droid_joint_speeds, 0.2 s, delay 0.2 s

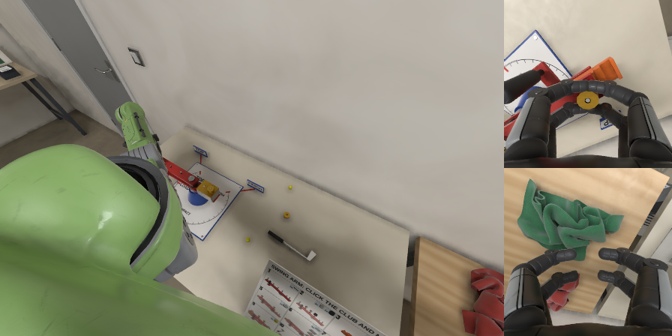R joints 72 -3 84 18 137 123 -43, 227 -643 196, 0 0 -100, -31 95 0, 28, tips 18 -22 130, 18 22 130, -18 22 130, -18 -22 130. L joints 62 55 4 33 36 -112 -152, 365 733 162, -1 0 -100, 59 80 -1, 0, tips 19 5 130, 18 -5 130, -18 -5 130, -18 5 130. Torso joints 807. Base. Camera 97 39 846, 52 31 -79, 51 -86 0

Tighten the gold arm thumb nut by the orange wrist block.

[0.00, 0.00, 0.00, 0.00, 0.00, 0.00, 0.00, 0.77, 0.000, 0.000, 0.000, 0.000, 0.000, 0.000, 0.000, 0.000, 0.000, 0.000, 0.000, 0.000, 0.00, 0.01, 0.00, -0.01, 0.00, 0.00, -0.02, 1.00, 0.000, 0.000, 0.000, 0.000, 0.000, 0.000, 0.000, 0.000, 0.000, 0.000, 0.000, 0.000, 0.000, 0.000, 0.000, 0.00]
